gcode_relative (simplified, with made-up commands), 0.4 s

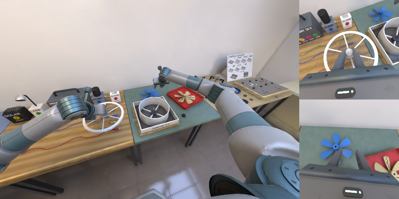R 851 -349 96, 60 -9 -80, -15 -99 0, 54. L 612 113 156, 60 -14 -78, -23 -97 0, 31. Camera 137 -27 609, 72 -24 -65, -32 -95 0

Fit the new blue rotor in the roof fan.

T1 G91 G1 X30.3 Y47.9 Z-26.4 A-0.3 B-0.2 C4.0 S54.2
T2 G91 G1 X-0.2 Y0.7 Z0.0 A0.0 B0.0 C0.0 S20.6
